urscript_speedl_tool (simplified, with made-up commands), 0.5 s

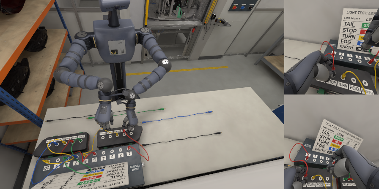R -128 646 275, 12 98 -14, -16 -12 -98, 6, tips 15 32 124, 16 62 126, 6 44 74, -10 40 66, -21 39 59. L -64 772 303, -47 80 -38, -64 0 77, 1, tips 14 -36 124, 16 -59 126, 6 -45 63, -10 -43 56, -22 -41 51. Base. Camera 908, 5 79 61, 100 -6 0

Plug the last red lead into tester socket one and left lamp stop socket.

right: speedl(in_tool([-0.010, -0.006, -0.006, 0.00, -0.05, -0.02]), a=5)
right: rq_move(240)
right: set_thumb([0.000, 0.000, 0.000])
right: set_index([0.000, 0.000, 0.000])
right: set_middle([0.000, 0.000, 0.000])
right: set_ring([0.000, 0.000, 0.000])
right: set_little([0.000, 0.000, 0.000])
left: speedl(in_tool([-0.013, -0.001, 0.020, 0.00, 0.00, 0.00]), a=5)
left: rq_move(255)
left: set_thumb([0.000, 0.000, 0.000])
left: set_index([0.000, 0.000, 0.000])
left: set_middle([0.000, 0.000, 0.000])
left: set_ring([0.000, 0.000, 0.000])
left: set_little([0.000, 0.000, 0.000])
set_base([0.000, 0.000, 0.000])
